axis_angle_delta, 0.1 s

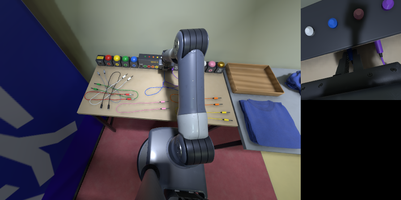R 678 99 36, 39 1 -92, 0 -100 -1, 12. Base. Head 5 62. Camera 3 159 729, 47 4 -88, 9 -100 0

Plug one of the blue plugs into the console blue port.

position: 0.1 0.0 0.1; rotation: -0.68 0.73 0.01 0.1; gripper: 2.7
base: 0.0 0.0 0.0
